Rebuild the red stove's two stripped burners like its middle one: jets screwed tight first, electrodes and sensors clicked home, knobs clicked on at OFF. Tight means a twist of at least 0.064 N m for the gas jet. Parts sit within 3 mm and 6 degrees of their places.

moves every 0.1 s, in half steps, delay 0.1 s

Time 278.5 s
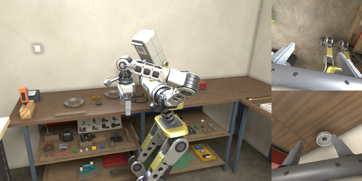C521 R479680786505596528401500516074e527623719 L489614490500600500475500597110e558579478

R483520549510480500500
R489514534507484500500
R493508517
hold
R499500502
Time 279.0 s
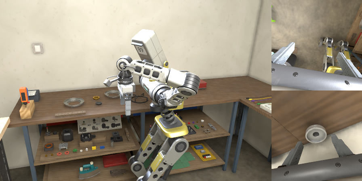C521 R476684796501594534400500502074e518624719 L489614490500600500475500597110e558579478

hold
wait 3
R501500498
hold
hold
hold
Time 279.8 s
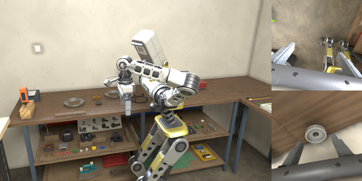C521 R476684796501594534400500502074e518624719 L489614490500600500475500597110e558579478

R500518500
R502534501
R500534500
R500526500
R500514500
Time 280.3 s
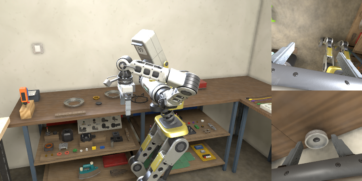C521 R476690796501594534400500502074e517625719 L489614490500600500475500597110e558579478

R500504500
hold
R500500500500500500460
R500500500500500500460
R500500500500500500460
R500500500500500500490
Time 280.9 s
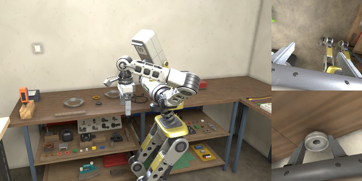C521 R476691796501594534400500502057e516626719 L489614490500600500475500597110e558579478

R500500500500500500490
R500500500500500500490
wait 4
R508480498
R521460498500504500500e533496501
R550452498500512500500
R577456497500518500500
R596460498500522500500
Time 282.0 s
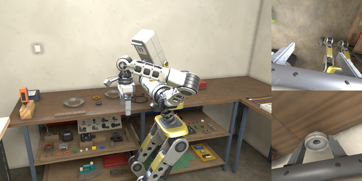C521 R481685795502594534400500506057e523625719 L489614490500600500475500597110e558579478

R603460496500524500500
R604458494500526500500e571484486
R603458496500526500500e563486483
R603460496500524500500e556482483
R605462495500524500500e555484480
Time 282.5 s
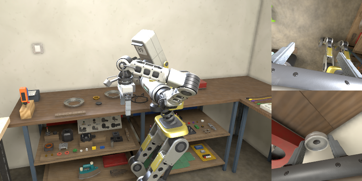C521 R509673794510594533404500528057e543620715 L489615490500600500475500597110e558579478

R608464495500526500500
R608470495500526500500
R608480495498526499500
R605488495500526500500
R591498495500522500500e526504487
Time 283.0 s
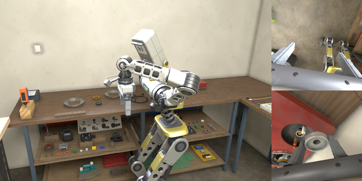C521 R538665793517594530414500550057e556615710 L489615490500600500475500597110e558579478

R573508497500518500500
R546530497500512500500
R523548499
R507554500
R500548500
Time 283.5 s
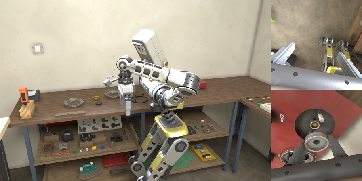C521 R555670792521594527422500562057e561618707 L489614490500600500475500597110e558579478

R498528499
hold
R500500500
hold
hold
R500506500
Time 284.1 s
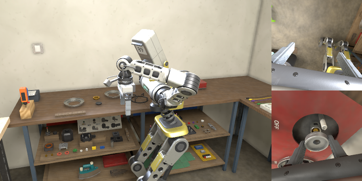C521 R555677792521594527421500562057e561622707 L489614490500600500475500597110e558579478

R499514497
R498520499
R500522500
R500514500
hold
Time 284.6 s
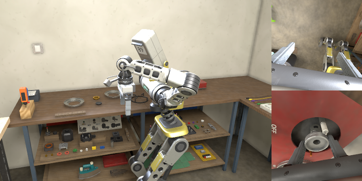C521 R555681792521594527421500562057e561623707 L489614490500600500475500597110e558579478

hold
R500502500498500499511
hold
R500502500500500500500
hold
